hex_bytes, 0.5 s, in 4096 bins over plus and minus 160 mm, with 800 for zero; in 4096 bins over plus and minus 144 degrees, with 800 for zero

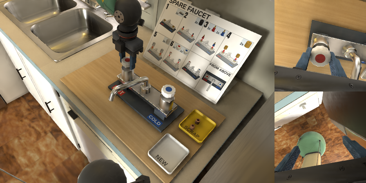R -51 594 112, 0 100 0, 53 0 -85, 110. L -21 518 594, 0 100 1, 70 1 -71, 44. Base. Camera 1575, 2 75 66, 100 -3 0

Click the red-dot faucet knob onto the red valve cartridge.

80C7FE80580080080000080A7FA7907FE7FD80066F800800800
